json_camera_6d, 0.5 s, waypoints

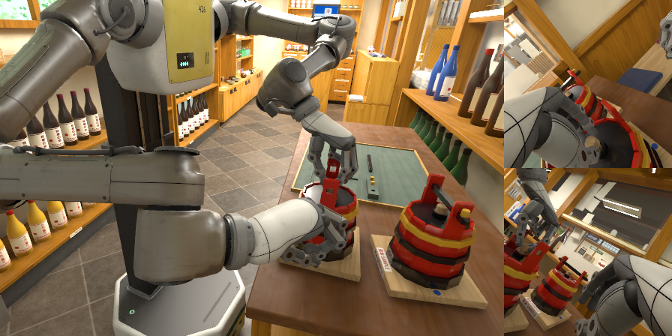R 106 124 443, 59 60 54, 73 -69 -3, 21, tips 16 32 134, 26 69 136, 7 69 136, -11 43 71. L 169 26 632, 5 92 38, -87 -15 47, 10, tips 17 -38 133, 26 -65 135, 6 -63 134, -11 -47 60. Base. Camera 1267, 4 -90 -43
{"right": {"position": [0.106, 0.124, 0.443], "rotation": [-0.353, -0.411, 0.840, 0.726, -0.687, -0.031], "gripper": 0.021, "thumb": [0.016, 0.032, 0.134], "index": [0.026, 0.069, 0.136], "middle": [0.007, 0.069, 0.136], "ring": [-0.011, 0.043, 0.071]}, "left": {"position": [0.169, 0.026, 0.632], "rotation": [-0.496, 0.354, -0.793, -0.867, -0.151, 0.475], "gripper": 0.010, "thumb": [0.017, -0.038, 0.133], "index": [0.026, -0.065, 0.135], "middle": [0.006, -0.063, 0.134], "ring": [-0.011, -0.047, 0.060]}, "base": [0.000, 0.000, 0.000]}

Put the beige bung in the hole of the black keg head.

{"right": {"position": [0.106, 0.125, 0.442], "rotation": [-0.353, -0.412, 0.840, 0.726, -0.687, -0.031], "gripper": 0.021, "thumb": [0.015, 0.032, 0.134], "index": [0.026, 0.069, 0.136], "middle": [0.007, 0.069, 0.136], "ring": [-0.011, 0.043, 0.072]}, "left": {"position": [0.168, 0.030, 0.633], "rotation": [-0.302, 0.393, -0.869, -0.952, -0.078, 0.295], "gripper": 0.000, "thumb": [0.014, -0.060, 0.124], "index": [0.023, -0.050, 0.129], "middle": [0.006, -0.055, 0.130], "ring": [-0.011, -0.046, 0.060]}, "base": [0.000, 0.000, 0.000]}
